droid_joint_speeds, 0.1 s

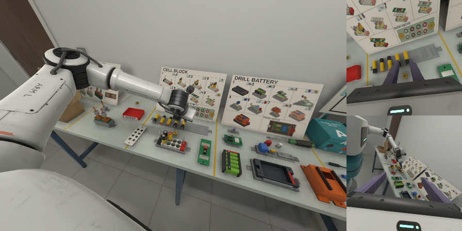R joints -19 51 65 113 -44 94 -59, 309 -356 339, 44 87 -21, 89 -38 26, 128. L joints 104 38 -117 106 -123 67 80, 587 211 101, 57 15 -81, 6 -99 -14, 35. Torso joints 386. Base. Head 27 40. Camera 146 39 515, 68 35 -64, 46 -89 0

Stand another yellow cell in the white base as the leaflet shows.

[0.00, 0.00, 0.00, 0.01, 0.00, -0.01, 0.01, 0.00, -0.29, 0.10, 0.06, -0.06, -0.22, -0.22, 0.45, 0.73, 0.001, 0.000, 0.000, 0.00, 0.00, 0.00]
